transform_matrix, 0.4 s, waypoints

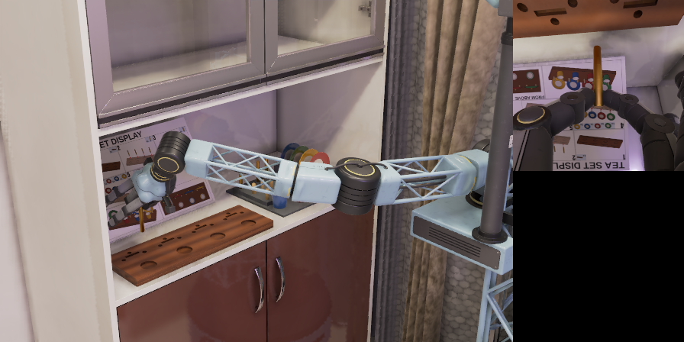R 649 827 146, 66 1 -75, 6 100 6, 5, tips 0 -15 175, 30 98 175, 0 13 177, -30 98 175. Camera -949 1700 970, 72 -58 -37, -63 -77 -1
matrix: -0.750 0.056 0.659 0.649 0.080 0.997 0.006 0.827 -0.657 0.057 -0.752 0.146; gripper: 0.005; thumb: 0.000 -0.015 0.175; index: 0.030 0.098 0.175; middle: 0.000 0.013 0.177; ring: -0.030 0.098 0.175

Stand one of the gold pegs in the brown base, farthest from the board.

matrix: -0.765 -0.087 0.638 0.633 -0.026 0.994 0.105 0.887 -0.643 0.063 -0.763 0.124; gripper: 0.000; thumb: 0.000 0.004 0.166; middle: 0.000 -0.018 0.161
